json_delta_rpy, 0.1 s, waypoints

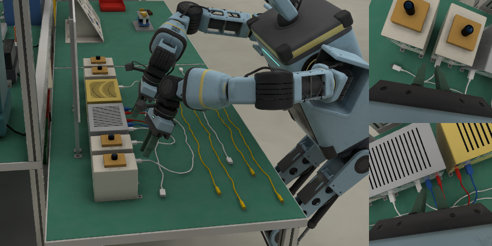R 625 -19 88, 41 -6 -91, -14 -99 0, 23. L 625 246 88, 41 6 -91, 12 -99 -2, 23. Base. Camera 815 1594 868, -20 -87 -45, -98 20 5

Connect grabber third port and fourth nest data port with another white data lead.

{"right": {"position": {"x": -13.2, "y": -44.7, "z": 9.0}, "rotation": {"roll": 0.0, "pitch": 0.0, "yaw": -9.5}, "grip": 0.23}, "left": {"position": {"x": -8.2, "y": 18.6, "z": 11.0}, "rotation": {"roll": 0.0, "pitch": 0.0, "yaw": 8.5}, "grip": 0.23}, "base": {"forward": 1.1, "left": 0.1, "turn_left": 0.0}}
